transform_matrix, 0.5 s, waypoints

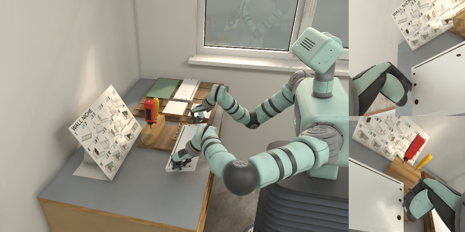R 524 -140 138, 0 14 -99, 94 -35 -5, 0, tips 18 37 67, 14 43 105, 5 37 63. L 524 189 138, 0 -13 -99, -94 -34 4, 0, tips 18 -37 68, 15 -39 104, 5 -36 62. Base. Camera 317 1023 912, 22 -82 -52, -97 -25 -2
right matrix: 0.349 0.937 0.002 0.524 0.928 -0.346 0.135 -0.140 0.127 -0.045 -0.991 0.138; gripper: 0.000; thumb: 0.018 0.037 0.067; index: 0.014 0.043 0.105; middle: 0.005 0.037 0.063
left matrix: 0.345 -0.939 0.003 0.524 -0.930 -0.342 -0.133 0.189 0.126 0.043 -0.991 0.138; gripper: 0.000; thumb: 0.018 -0.037 0.068; index: 0.015 -0.039 0.104; middle: 0.005 -0.036 0.062
base: 0.000 0.000 0.000

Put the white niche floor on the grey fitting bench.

right matrix: 0.345 0.939 0.002 0.523 0.929 -0.342 0.142 -0.137 0.134 -0.047 -0.990 0.139; index: 0.016 0.031 0.100
left matrix: 0.342 -0.940 0.003 0.523 -0.930 -0.340 -0.138 0.185 0.131 0.045 -0.990 0.140; thumb: 0.018 -0.038 0.068; index: 0.015 -0.031 0.101; middle: 0.005 -0.036 0.063
base: -0.001 0.003 0.000
